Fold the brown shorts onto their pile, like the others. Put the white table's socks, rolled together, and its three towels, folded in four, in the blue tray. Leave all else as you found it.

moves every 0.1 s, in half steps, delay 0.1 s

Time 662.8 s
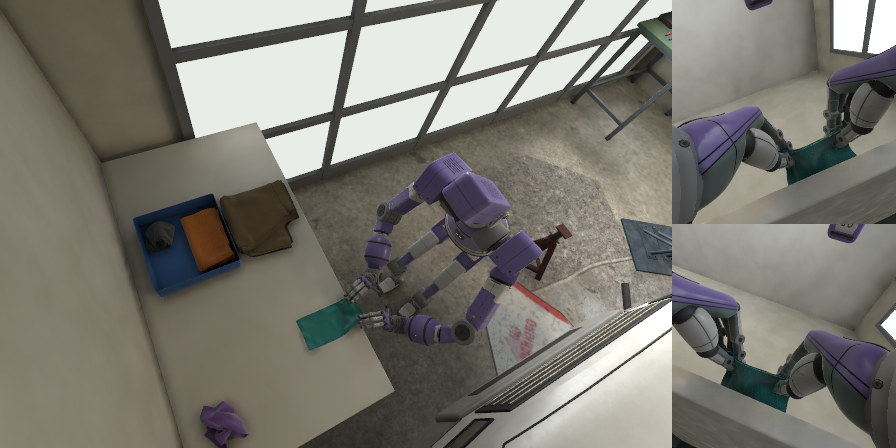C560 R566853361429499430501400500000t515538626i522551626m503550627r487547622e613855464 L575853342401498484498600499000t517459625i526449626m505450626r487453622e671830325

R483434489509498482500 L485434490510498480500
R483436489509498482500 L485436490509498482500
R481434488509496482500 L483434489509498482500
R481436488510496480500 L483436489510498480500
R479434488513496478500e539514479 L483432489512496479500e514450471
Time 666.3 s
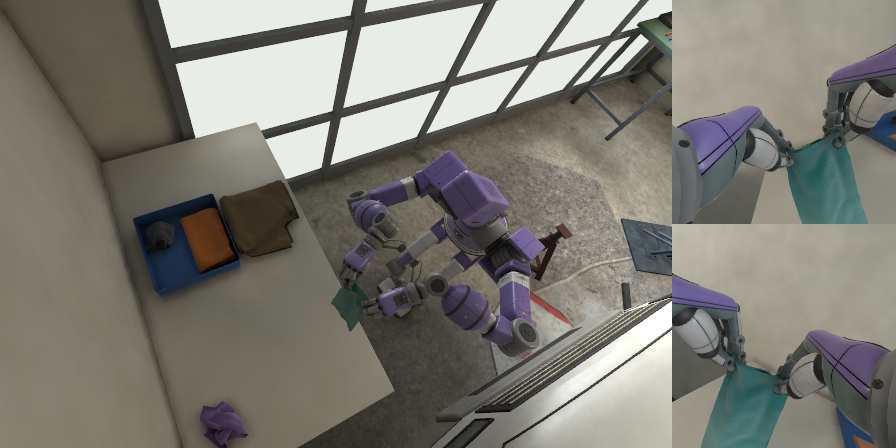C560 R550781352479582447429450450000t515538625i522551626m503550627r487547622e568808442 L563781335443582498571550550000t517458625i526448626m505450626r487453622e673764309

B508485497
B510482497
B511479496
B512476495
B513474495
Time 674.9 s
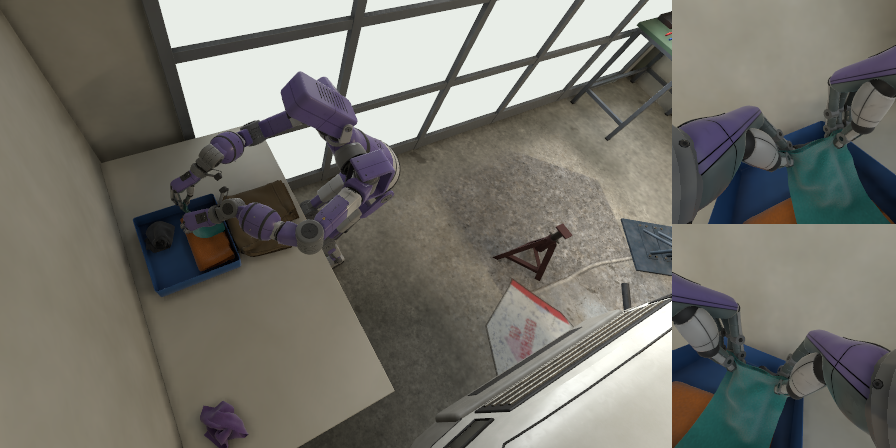C560 R400827439487591460415469458000t515538625i522551626m503550627r487547622e459821530 L409827420460590515586531541000t517458625i526448626m505450626r487453622e518784392

hold
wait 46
R495502497 L495500497
R491502496499500502500 L491500496499500502500
R487500494e496492498 L487500494498500504500
R486498493498500504500e496492498 L484500492498500504500
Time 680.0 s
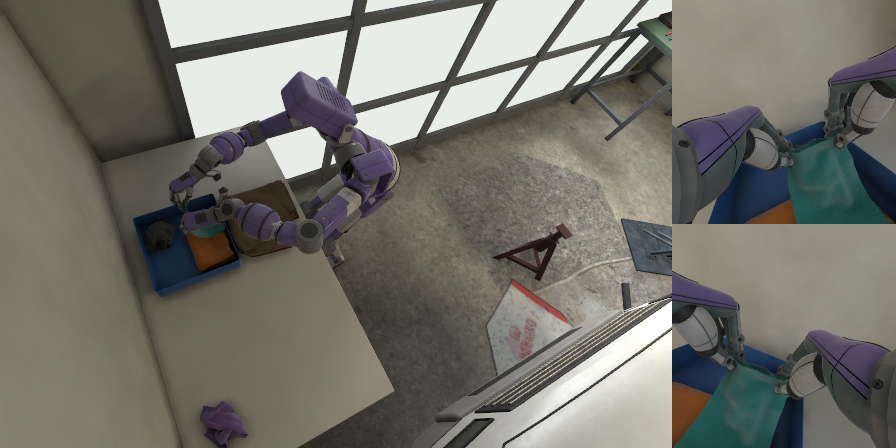C560 R399827439486590459415469458000t515538625i522551626m503550627r487547622e459821530 L408827419460590515585531542000t517458625i526448626m505450626r487453622e518784393

R483498494496500503500 L482500491498500504500
R482500491496500503500 L484500492498500504500
R482500491498500504500 L485500490498500504500e492496507
R485500490498500504500 L485500490498500504500
R484500492498502504500 L482498491498500504500
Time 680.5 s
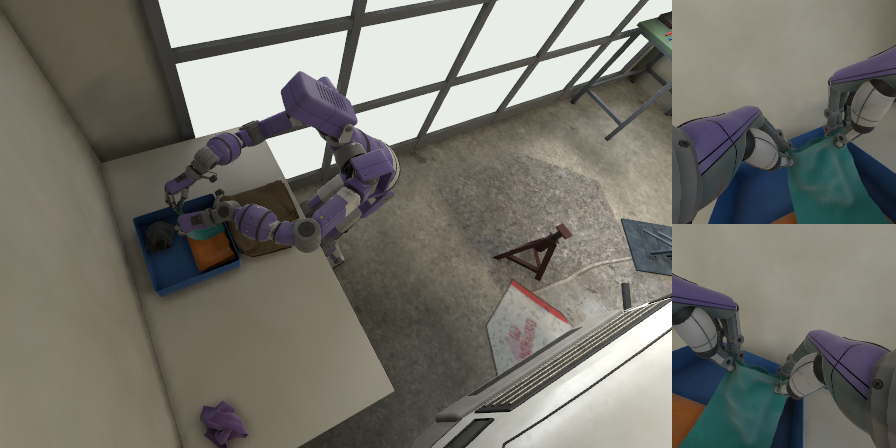C560 R394827437484589458416466459000t515538625i522551626m503550627r487547622e458819528 L404827417457589513584535541000t517458625i526448626m505450626r487453622e516785394

R484502492498502504500 L483500494498500504500
R486500493498500504500 L487498494498500504500
R491500496 L492500494
R496498498499500502500
hold
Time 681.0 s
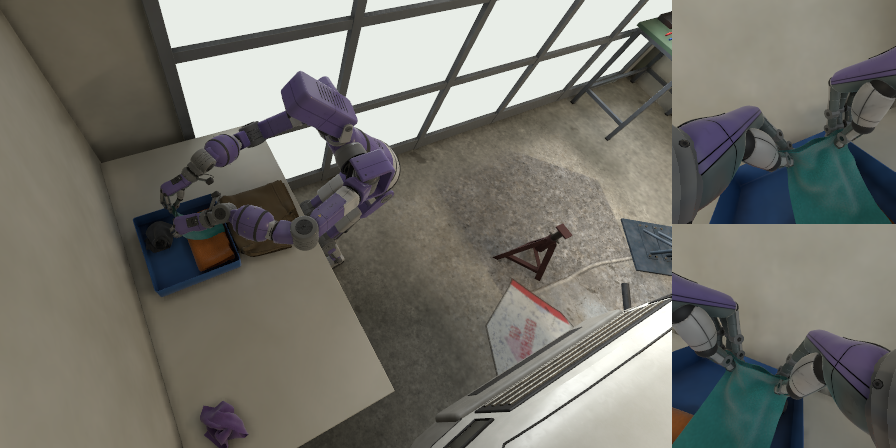C560 R391827435482588457416463460000t515538625i522551626m503550627r487547622e458818526 L400827415455588512584537540000t517458625i526448626m505450626r487453622e514785396

R500500500
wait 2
R496500498499500502500 L495502497499500502500
R491502496 L491502496498500504500
R487502494498500504500 L488502496497500505500
R490500493498500504500 L488502496
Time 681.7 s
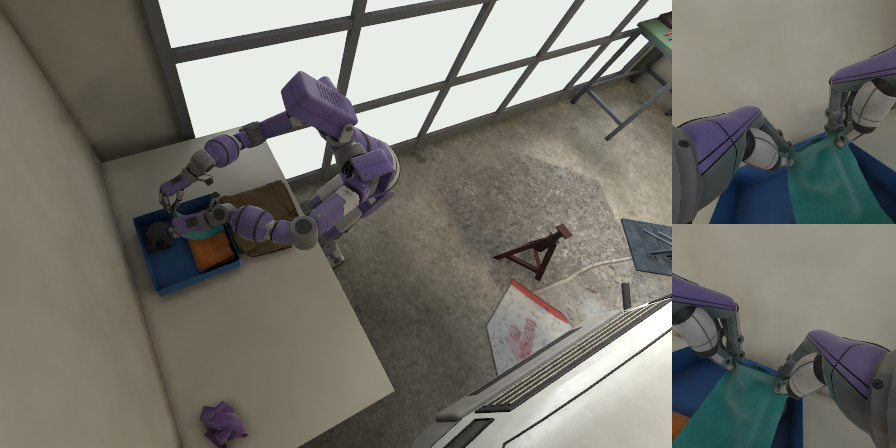C560 R390827434480588456417462460000t515538625i522551626m503550627r487547622e458818526 L399827415454588512583539540000t517458625i526448626m505450626r487453622e514786397

R495500497498500504500 L493502496
R498500499 L499500497499500502500
L500500500
hold
hold
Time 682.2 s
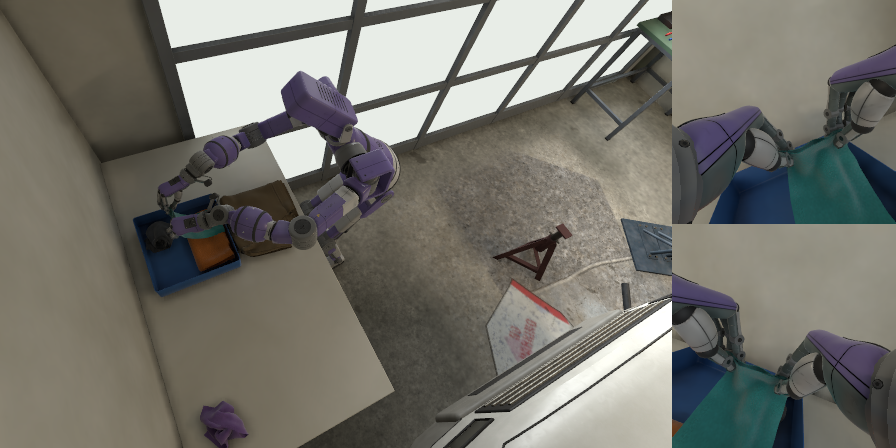C560 R388827434479587455418459460000t515538625i522551626m503550627r487547622e458818525 L398827414451587511582541540000t517458625i526448626m505450626r487453622e513787398

R507502504501500498500 L507502504503500499500
R514506507503500495500 L516506508504500496500
R522510511504500493500 L522510509504500493500
R527510513504498493500 L525510512504500493500
R529512514504498493500 L529512514504500493500
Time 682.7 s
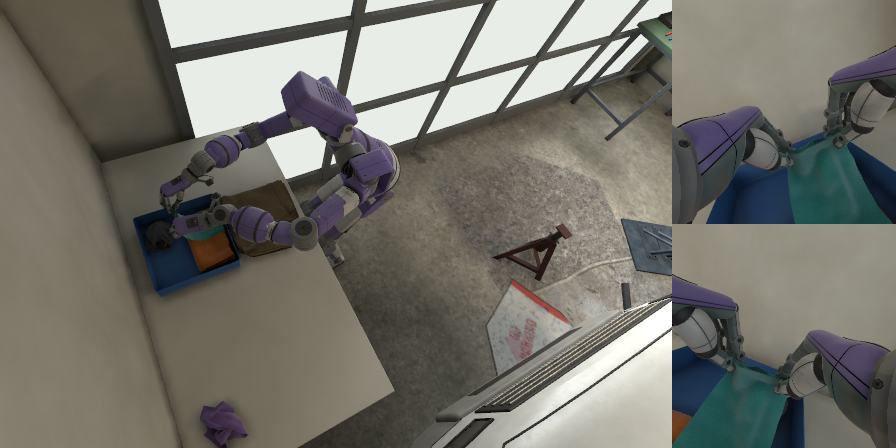C560 R391828435481588456417462460000t515538625i522551626m503550627r487547622e458819526 L400828415454588512583538540000t517458625i526448626m505450626r487453622e514787396

R529512514504500493500 L529512514504500493500
R529512514504500493500 L529512514504500493500e512492488
R529514514503500495500 L529512514504500493500
R529512514503500495500 L529512514503500495500
R529514514503500495500 L529514514503500495500
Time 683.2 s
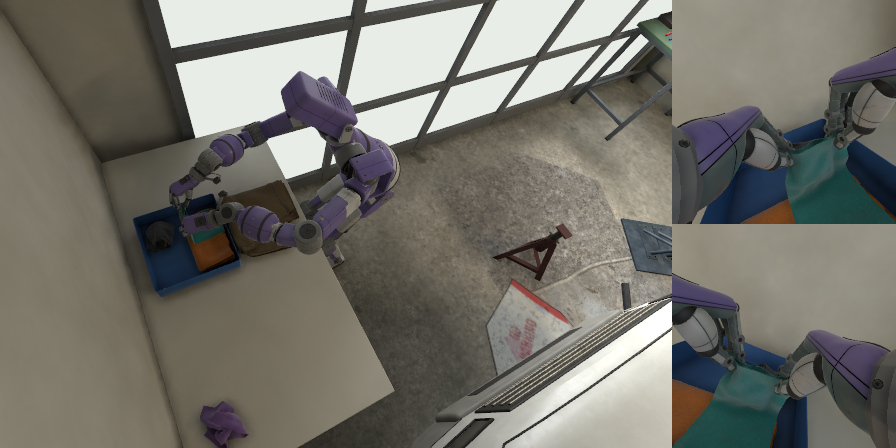C560 R399831439486590459415468459000t515538625i522551626m503550627r487547622e460823531 L408831419459590515585532542000t517458625i526448626m505450626r487453622e518786393

R527514513503500495500 L527514513503500495500
R527516513503500495500 L527516513503500495500
R527518513e504510520 L527518513
R525520512502500496500 L525520512502500496500
R525524512 L525522512
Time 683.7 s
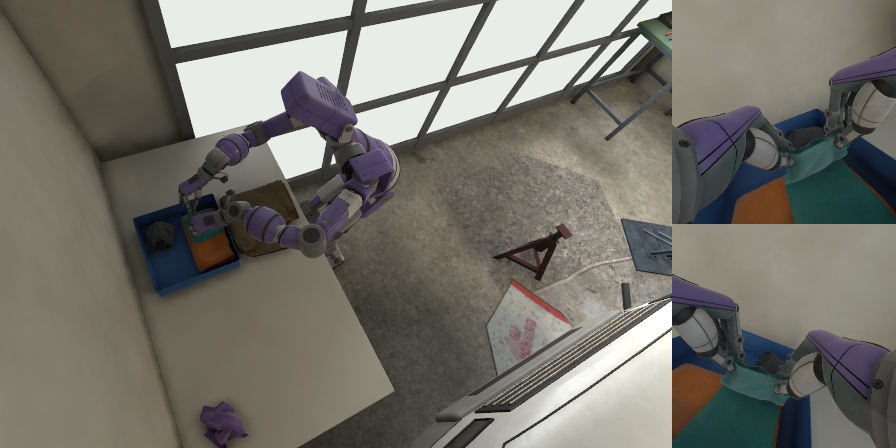C560 R406835442490591460413472458000t515538625i522551626m503550627r487547622e462827535 L415835423462591517586528542000t517458625i526448626m505450626r487453622e521788390

R524524510502498496500 L523524512500500496500
R522526511502498496500 L522526511500500496500e506506496
R520524510502500496500 L522526511502500496500e506506496
R522526511 L522526511e509510495
R522526511501500498500 L522528511
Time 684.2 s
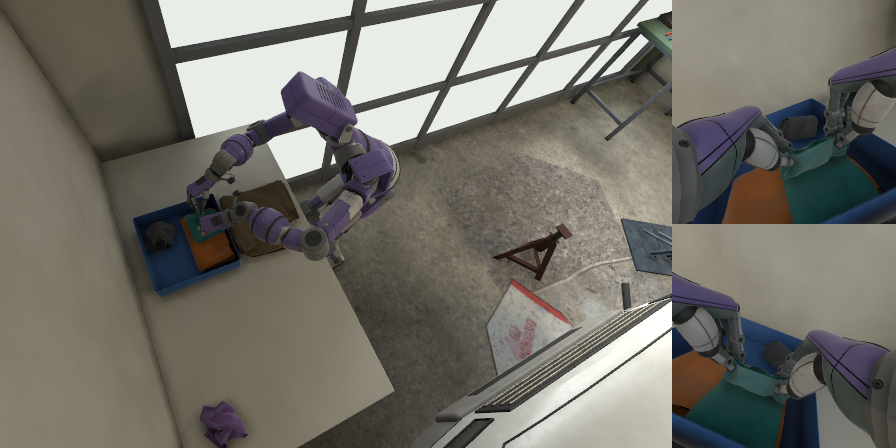C560 R412842445492592462413475457000t515538625i522551626m503550627r487547622e464831540 L421842426465592518587525543000t517457625i526448626m505450626r487453622e524791389

R520528510 L520528510
R518528509 L518526509
R515522505 L514522507
R509514504 L509514504
R505508503 L505508503
